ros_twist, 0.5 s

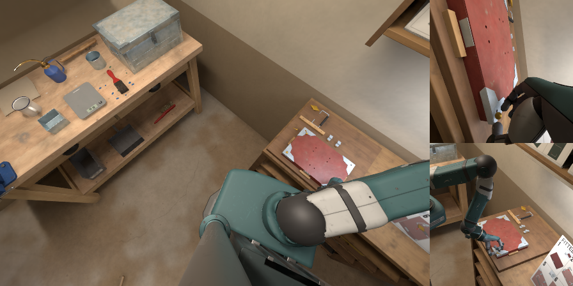R 293 -293 59, -12 -57 -82, 98 -20 0, 13, tips 17 26 106, 18 65 107, 6 43 73. Camera -9 196 907, 33 15 -93, 41 -91 0

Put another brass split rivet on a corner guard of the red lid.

twist: {linear: {x: -0.001, y: 0.000, z: -0.006}, angular: {x: 0.00, y: 0.00, z: 0.00}}
gripper: {position: 0.007}
thumb: {thumb_x: 0.002, thumb_y: 0.011, thumb_z: 0.001}
index: {index_x: 0.003, index_y: -0.007, index_z: 0.002}
middle: {middle_x: 0.000, middle_y: 0.000, middle_z: 0.004}
